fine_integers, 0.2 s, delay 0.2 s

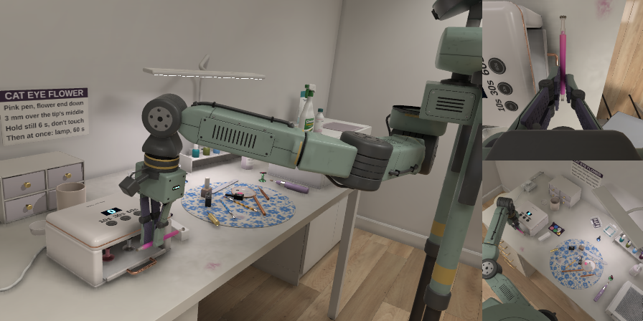R 650 505 90, 8 -1 -100, -98 17 -8, 8. Base. Camera 233 1060 458, 39 -88 -28, -90 -43 9
65029,50470,9037,-19819,23648,-993,775,0,0,0

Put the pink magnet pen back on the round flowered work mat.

69168,48274,14982,-18539,22131,-3993,559,1,17,0
